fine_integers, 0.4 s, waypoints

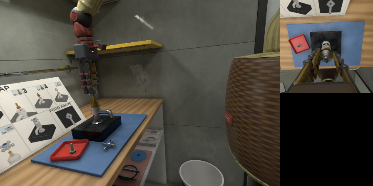R 713 -77 1037, 1 0 -100, -11 -99 0, 38. Base. Camera 366 474 1131, 23 -95 -21, -97 -22 -9
71278,-7665,103658,31365,-1694,173,3803,0,0,0

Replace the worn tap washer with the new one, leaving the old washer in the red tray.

71226,-7695,100777,31355,-1695,179,3146,10,6,1
